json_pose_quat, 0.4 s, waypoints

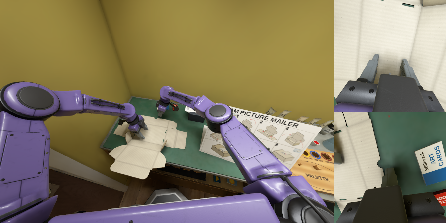R 627 0 884, -1 26 -97, 94 -32 -9, 0. L 493 111 877, -10 -29 -95, -95 32 0, 55. Base. Head -5 50. Camera 122 -8 1517, 64 -6 -76, -9 -100 0
{"right": {"position": [0.627, 0.000, 0.884], "rotation": [0.107, -0.811, -0.571, -0.072], "gripper": 0.000}, "left": {"position": [0.493, 0.111, 0.877], "rotation": [0.126, 0.577, -0.802, 0.092], "gripper": 0.055}, "base": [0.000, 0.000, 0.000], "head": [-0.087, 0.873]}

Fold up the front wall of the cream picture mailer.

{"right": {"position": [0.618, 0.001, 0.875], "rotation": [0.109, -0.809, -0.574, -0.064]}, "left": {"position": [0.493, 0.112, 0.864], "rotation": [0.127, 0.577, -0.802, 0.092]}}
